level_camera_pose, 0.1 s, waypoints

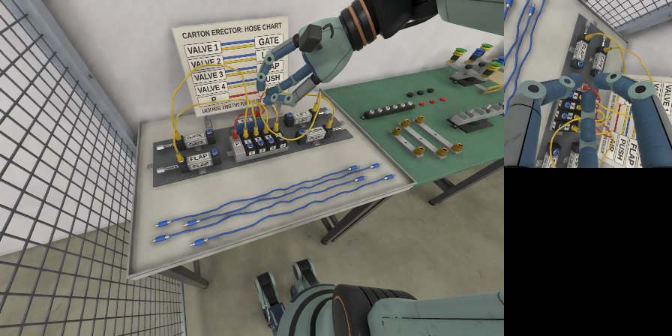R 33 198 340, -72 68 11, -15 -31 94, 15, tips 0 -16 147, 14 8 147, -13 8 146. Base. Head -17 53. Camera 553, 0 80 60, 100 0 0
R508550335428568511485469594015t500500500i500500500m500500500 B500500500 E500500

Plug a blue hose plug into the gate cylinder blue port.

R483555321427568502509507599016 E501496
